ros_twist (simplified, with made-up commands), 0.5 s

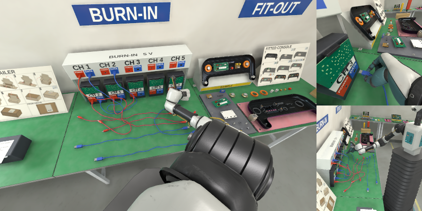R 358 -672 47, 51 -39 -77, -61 -79 0, 4, tips 17 33 124, 16 58 126, 6 45 63, -10 43 56, -22 42 51. Base. Head -49 49. Camera 53 -65 688, 42 -49 -76, -75 -66 2

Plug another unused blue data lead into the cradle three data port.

twist: {linear: {x: 0.003, y: 0.000, z: 0.000}, angular: {x: 0.00, y: 0.00, z: 0.00}}
gripper: {position: 0.000}
thumb: {thumb_x: 0.000, thumb_y: 0.000, thumb_z: 0.000}
index: {index_x: 0.000, index_y: 0.000, index_z: 0.000}
middle: {middle_x: 0.000, middle_y: 0.000, middle_z: 0.000}
ring: {ring_x: 0.000, ring_y: 0.000, ring_z: 0.000}
little: {little_x: 0.000, little_y: 0.000, little_z: 0.000}
cmd_vel: {linear: {x: 0.000, y: 0.000}, angular: {z: 0.000}}
head: {pan: 0.00, tilt: 0.00}
